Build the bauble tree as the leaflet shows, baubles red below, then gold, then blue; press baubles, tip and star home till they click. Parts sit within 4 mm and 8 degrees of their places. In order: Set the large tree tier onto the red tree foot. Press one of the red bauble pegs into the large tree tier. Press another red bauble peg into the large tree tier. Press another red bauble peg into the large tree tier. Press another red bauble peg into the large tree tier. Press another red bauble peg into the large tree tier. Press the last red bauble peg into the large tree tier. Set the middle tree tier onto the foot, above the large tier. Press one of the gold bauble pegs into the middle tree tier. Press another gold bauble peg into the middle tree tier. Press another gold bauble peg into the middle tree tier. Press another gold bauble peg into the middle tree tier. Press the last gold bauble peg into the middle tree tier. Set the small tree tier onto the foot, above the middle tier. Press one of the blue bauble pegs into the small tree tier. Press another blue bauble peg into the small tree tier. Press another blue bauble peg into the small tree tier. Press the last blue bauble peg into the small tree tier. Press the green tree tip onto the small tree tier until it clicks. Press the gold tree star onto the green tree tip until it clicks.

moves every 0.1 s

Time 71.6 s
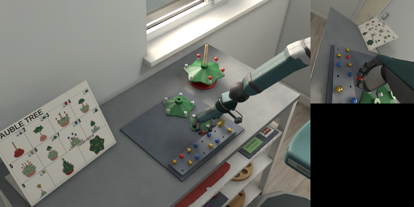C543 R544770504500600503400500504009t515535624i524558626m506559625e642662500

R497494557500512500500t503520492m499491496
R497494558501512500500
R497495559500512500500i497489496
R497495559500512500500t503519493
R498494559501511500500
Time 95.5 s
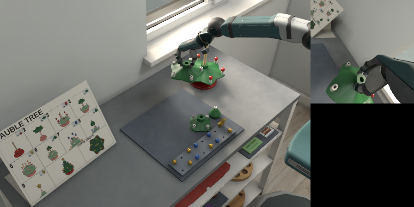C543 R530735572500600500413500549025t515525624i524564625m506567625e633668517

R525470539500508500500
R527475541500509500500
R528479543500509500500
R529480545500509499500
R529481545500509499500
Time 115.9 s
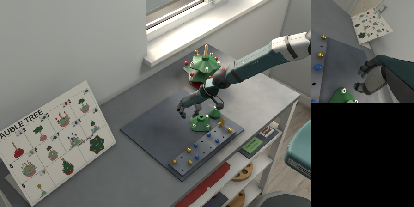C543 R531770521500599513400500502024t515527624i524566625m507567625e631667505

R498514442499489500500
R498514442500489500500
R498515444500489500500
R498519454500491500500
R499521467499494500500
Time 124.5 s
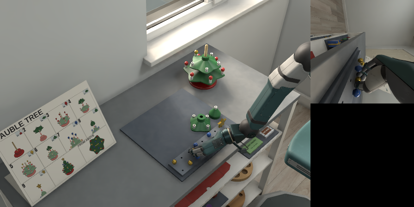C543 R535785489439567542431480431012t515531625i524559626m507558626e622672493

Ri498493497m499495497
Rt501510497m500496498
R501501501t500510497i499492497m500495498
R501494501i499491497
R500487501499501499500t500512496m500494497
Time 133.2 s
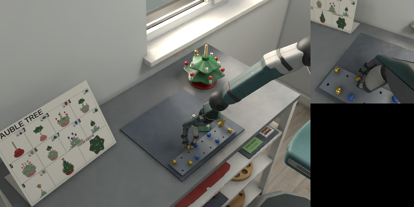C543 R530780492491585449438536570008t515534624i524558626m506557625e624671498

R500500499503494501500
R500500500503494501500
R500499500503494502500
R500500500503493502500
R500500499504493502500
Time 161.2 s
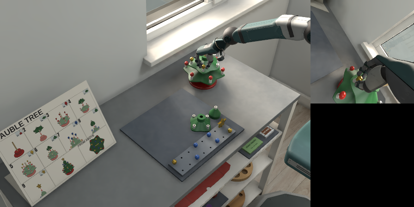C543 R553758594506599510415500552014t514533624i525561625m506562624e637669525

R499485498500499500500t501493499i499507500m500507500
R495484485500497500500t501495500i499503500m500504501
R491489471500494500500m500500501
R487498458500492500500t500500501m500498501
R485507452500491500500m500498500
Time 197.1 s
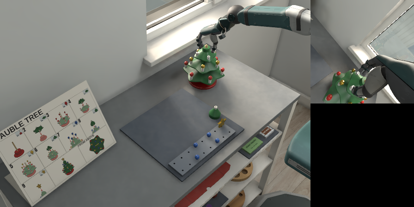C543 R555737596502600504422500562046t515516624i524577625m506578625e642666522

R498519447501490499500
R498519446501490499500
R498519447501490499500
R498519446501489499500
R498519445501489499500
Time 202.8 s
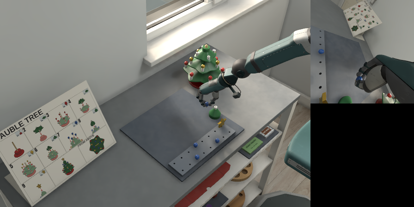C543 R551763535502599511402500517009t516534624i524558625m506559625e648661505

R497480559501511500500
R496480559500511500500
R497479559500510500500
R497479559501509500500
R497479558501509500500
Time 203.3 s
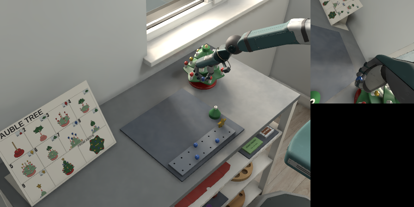C543 R549752564504599511407500536009t516534624i524558625m506559625e644663512

R497480558500509500500
R497480558500509500500
R497480558501508500500
R497481556501507500500
R498482553501506500500
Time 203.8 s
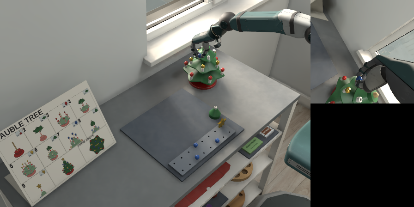C543 R546740596507599510414501551009t516534624i524558625m506559625e636669524

R499490541501505500500
R500503525501503501500
R500509511
hold
R501501501
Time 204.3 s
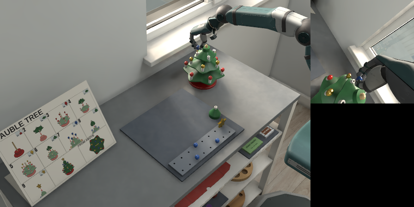C543 R546740607507599510416500555009t516534624i524558625m506559625e633673531

R501500500
hold
hold
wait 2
R499504501500501500500
R498508501
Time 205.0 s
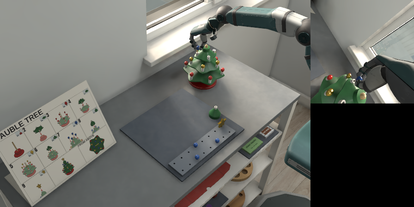C543 R546741608506599510417500555009t516534624i524558625m506559625e633673531

R499510500499501500500
R500509500
R500506500
hold
R500503500500500500500
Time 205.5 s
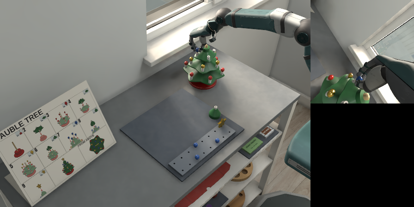C543 R545744608506599510417500556009t516534624i524558625m506558625e632674531

hold
hold
Rt502523491i497489496m499489495
R500504500t502526489i497487495m499487494
R500506500
R500508500
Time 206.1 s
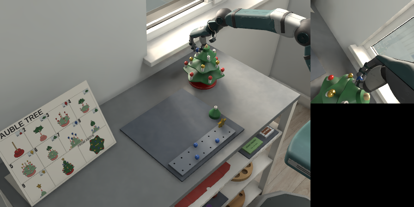C543 R545744608506599510417499556008t515535624i524558625m505558625e632674531

R500509500
R500510500
R500510501
R500507501
R500507500
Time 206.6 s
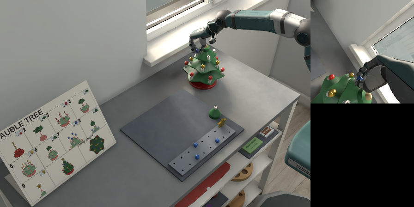C543 R545745608506599510417499556008t515535624i524558625m505558625e632674531

hold
hold
R500504500t501520492i498490496m501490495
R500501500t501515495i498492498m501492497
R500499500t500512496i498493498m501494497
R500498499t500510497i498495498m500495498
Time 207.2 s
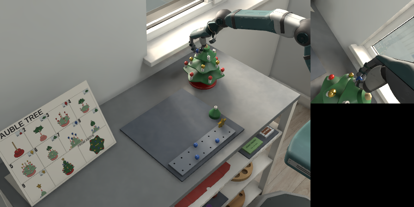C543 R545745608506599510417500556009t515534624i524558626m506559625e632674531

R502498495500499500500t500508497i499495498m500495498
R504499491t500507498i499496499m500496498
R508499488500499500500t500507498i499497499
R510499487t501506498
R511499489
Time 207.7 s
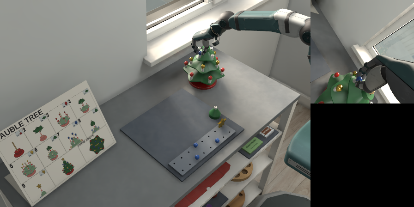C543 R548745603506599510416500555010t514533624i524558625m507559625e635671528

R510499492t501506499m500496499
Rt501506499i500498500m500497499
R502500499
hold
hold
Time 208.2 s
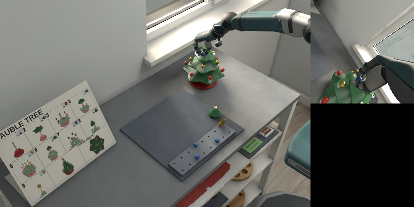C543 R551745601506599510416500555011t514533624i524558626m507560626e637669526

hold
Rt502505499
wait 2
Rt501503499i499499499m500498499
Rt499500500i500499500m499500500
Rt500498500i500502500m500502500
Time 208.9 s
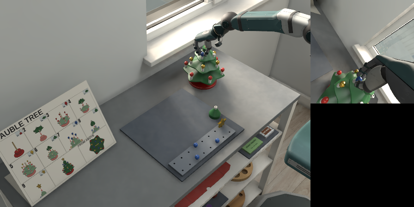C543 R550745601506599510416500555012t515532625i524558626m507560626e637669526

Rt500496500i500504500m500505500
Rt500495500i500508500m501506500
Rt500497500m500504500
Ri500503500
hold
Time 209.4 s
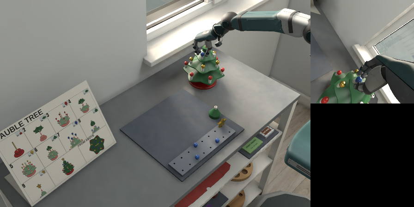C543 R551744601506599510416500555023t515528625i524566626m507566626e637669526

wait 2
R499496498
R498489495500499500500
R498486487500497500500
R501489475501495500500
R504498463501493499500
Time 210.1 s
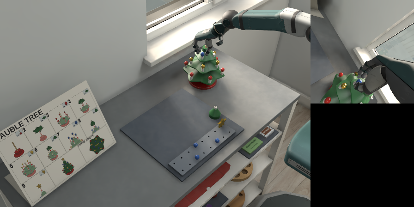C543 R550741597506599510415500553023t515528625i524566626m507566626e639667523

R506509453501492499500
R505517448501490499500
R505520446502489499500
R506521445502489499500
R506521445501489499500
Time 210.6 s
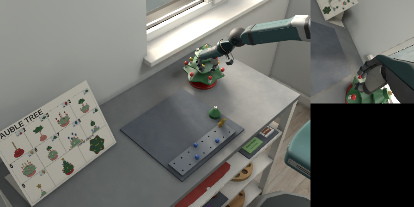C543 R553748570505599515407499536023t515528625i524566626m507566626e648662511

R505520445501488499500
R505520445501488499500
R505520445501487500500
R505520445501487500500
R506520444501486499500
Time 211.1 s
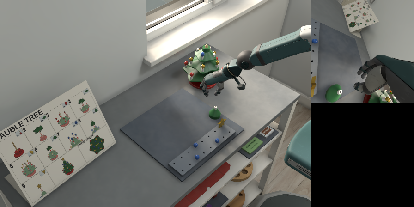C543 R556759543502598519401499514023t515528625i524565626m507566626e653659504

R506520444501486499500
R505521444501485500500
R505521444502485500500
R506522444501484500500
R506523445501484500500
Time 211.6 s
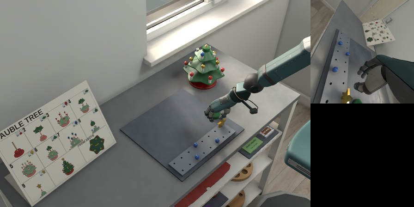C543 R559769516497597523401500487023t515528625i524565626m507566626e654659500

R504528455501487500500
R502534471500493500500
R500532486499497500500
R500524494
R500513497
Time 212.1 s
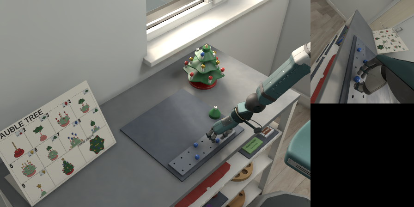C543 R561784503494597523403500475023t515528625i524565626m507566626e644661499

R500505498
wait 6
R500500501
hold
R500501501
hold
hold
Rt501507500i500494500m500494500
hold
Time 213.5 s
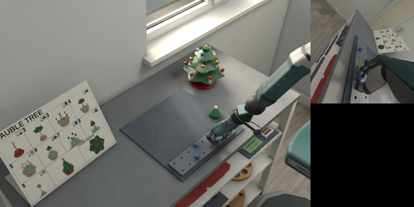C543 R560785503494597523403500475021t515529625i524565626m507565626e642662499

Rt500506500i500494500m500494500
Rt500501500i500493500m500494500
Rt500505499i499497499m500497499
R501501501t501513496i498494498m499495497
Rt502522492i498491496m499492495
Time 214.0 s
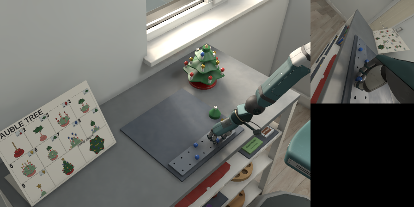C543 R560785503494597523403500475012t515532625i524559626m507559626e642662499

Rt502523491i498490496m499491495
R500496501t501515495i499493497m500494497
R500489500
R500477504500501500500m500493497
R500466511500503500500
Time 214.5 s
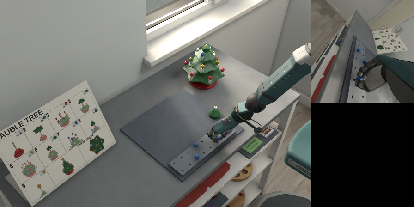C543 R561781503494597523403500475010t515534624i524560625m506560625e647661499

R500462523500506500500
R500467536500509500500
R499473547500512500500t501516494i498491497
R499477552500513500500t502518493m500491496
R499478554501513500500t502520492i498489496m500490495
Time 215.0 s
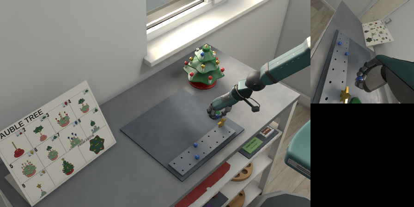C543 R560765521498597523400500492010t515535624i524559625m506559625e658658500

R500479555501512500500
R500479556501512500500m499490496
R500479556501512500500
R501479556500512500500
R501479556500511500500
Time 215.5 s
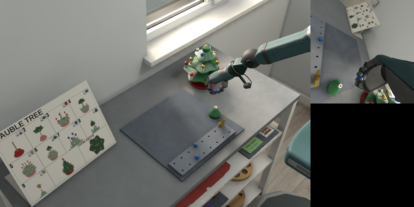C543 R560753548503597523401500514009t515535624i524559625m506559625e658658503

R501479556501511500500
R501479556501510500500
R501479556501510500500
R501480555501509500500
R501479555501509500500
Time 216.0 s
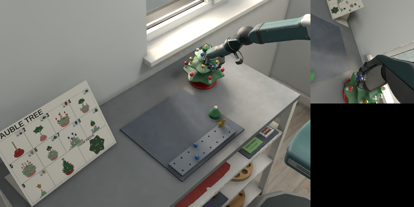C543 R560742575507597523405500531009t515535624i524559625m506559625e652660509

R501479555500509500500
R501479555500508500500
R501479554501507500500
R501481555501507500500
R501485555501507500500
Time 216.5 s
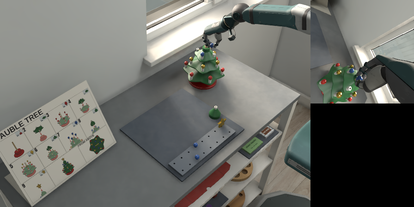C543 R561731603511597521411501545009t515535624i524559625m506559625e645665521

R501499549501506500500
R501518537501505501500
R502527523
R501525510
R501515503500500500500t501516494i498491497m500492496
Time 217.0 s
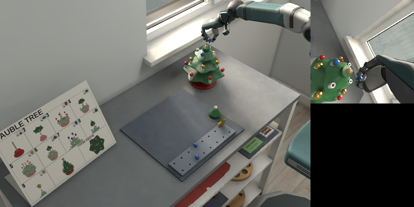C543 R561739619512597521414500551009t515535624i524559625m506559625e639671531

R501507500t501513496i498492498m500493497
hold
hold
hold
hold
hold
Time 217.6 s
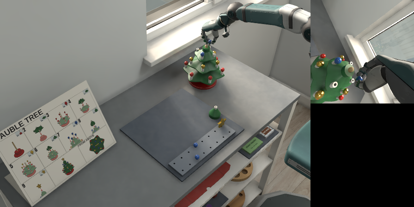C543 R561740619512597521414500551010t515534624i524559626m506559625e639671532

hold
R500504500
R499508500
R499510500
R500508500
R501505500
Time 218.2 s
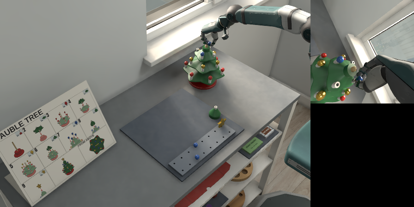C543 R561743619512597521414500551010t515534624i524559626m506559625e638671532

Rt501517494i498492497
Rt502519493i498491496m499492496
Rt502521492i498490496m499491496
R500503500
R500499500
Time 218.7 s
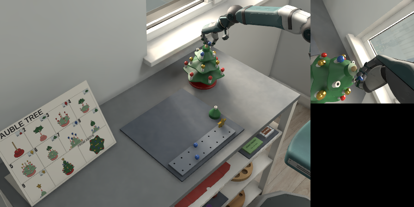C543 R561743619512597521414500551009t515534624i524558625m506559625e638671532

R500495501
R500491501
R500490500t502514496i498493498m500494498
hold
R500498500
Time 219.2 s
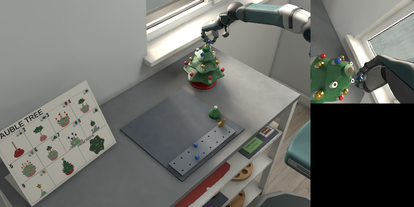C543 R561740619512597521414500551010t515534624i524559626m506559625e639671532

Ri499492497
hold
hold
hold
hold
R501505500
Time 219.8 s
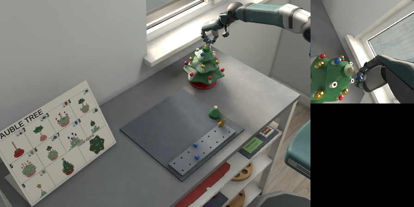C543 R561740619512597521414500551010t515534624i524559625m506559625e639671532

R502509500
R502511500
R501509500
R500506500
R500504500500500500500t501517494i498492497m500493497
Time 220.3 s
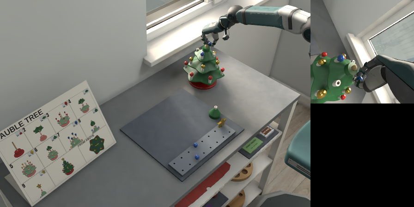C543 R561744619512597521414500551010t515534624i524559625m506559625e638671532

Rt501519493i498491496m500492496
Rt502521492i498490496m500491496
Rt502524490i498488495m500490495
R499504500t503527489i497487495m500488495
R498506499t503527488
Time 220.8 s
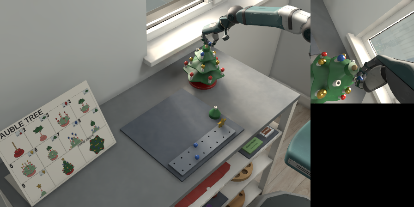C543 R561744619512597521414500551009t515535624i524558625m506559625e638671532

R498508499m499488494
R499509499
R499510500
R499510500
hold
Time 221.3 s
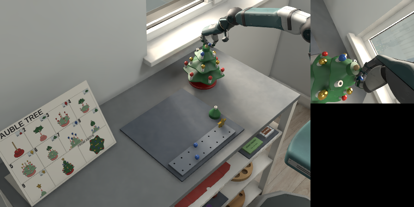C543 R561746619512597521414499551009t514535624i523559625m506559624e638672533

hold
R499504500t503520492i498489496m500491496
R499501500t503516495i499491497m500493498
R500499500t502513496i499493497m501495498
R499498500t502511497i499494498m501496499
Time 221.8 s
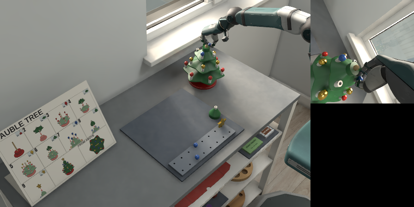C543 R561745619512597521414500551010t514534624i524559625m506559625e638672533

R493498502500499500500t501509498i499495499
R487499504t501505499i499497500m500498500
R484500503500499500500i499497499
R485500501500498500500
R491500500t502505499
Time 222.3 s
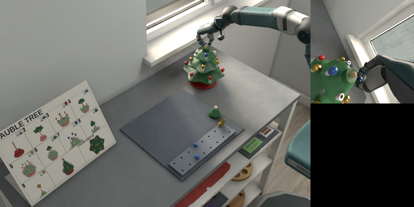C543 R556745620512597521413500550011t514533625i524559626m506560626e635675535

Rm500498499
Ri500498499
hold
hold
hold
